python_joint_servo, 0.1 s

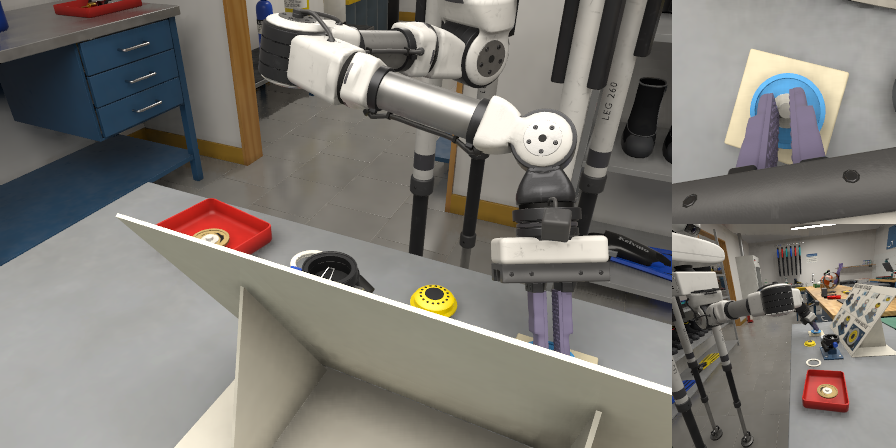R joints 19 100 -95 121 -116 65 70, 649 357 36, 42 38 -83, 65 -76 -2, 11. Torso joints 573. Camera 1105 471 462, -62 -58 -53, -67 74 -3
arm.servo_j([0.335, 1.749, -1.652, 2.106, -2.016, 1.134, 1.219])
arm.gripper.move(0.011)
torso.move(0.573)

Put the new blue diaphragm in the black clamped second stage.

arm.servo_j([0.330, 1.753, -1.653, 2.103, -2.013, 1.140, 1.217])
arm.gripper.move(0.008)
